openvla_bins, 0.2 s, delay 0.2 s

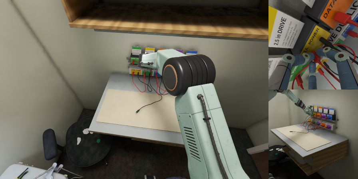R 90 -209 861, 12 -21 97, -10 97 22, 16, tips 0 -5 141, 18 6 145, -22 10 144. Base. Head 8 50. Camera 1554, 0 -64 -77

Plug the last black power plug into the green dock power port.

125 133 110 128 128 128 52 128 129 128 128 128 128 128 128 128 128 128 128 128 128
